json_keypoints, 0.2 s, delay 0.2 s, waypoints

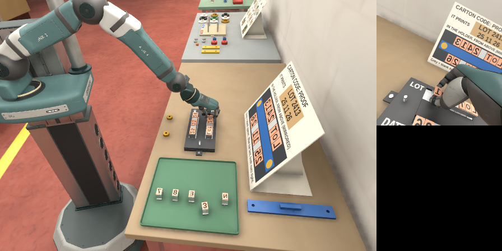R 86 671 46, -26 13 -96, 43 90 0, 10, tips 15 30 125, 15 66 125, 6 44 71. Base. Camera 885 461 671, -77 11 -63, 18 98 -5
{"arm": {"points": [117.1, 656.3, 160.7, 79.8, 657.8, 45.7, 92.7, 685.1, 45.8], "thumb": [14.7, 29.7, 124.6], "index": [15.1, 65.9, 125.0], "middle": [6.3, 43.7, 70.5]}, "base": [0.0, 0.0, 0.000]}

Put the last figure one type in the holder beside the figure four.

{"arm": {"points": [119.5, 657.6, 150.6, 84.3, 664.0, 35.7, 92.9, 682.1, 35.8], "thumb": [14.7, 32.7, 123.9], "index": [15.2, 63.4, 124.4], "middle": [6.1, 43.6, 70.9]}, "base": [-1.0, 0.0, 0.000]}
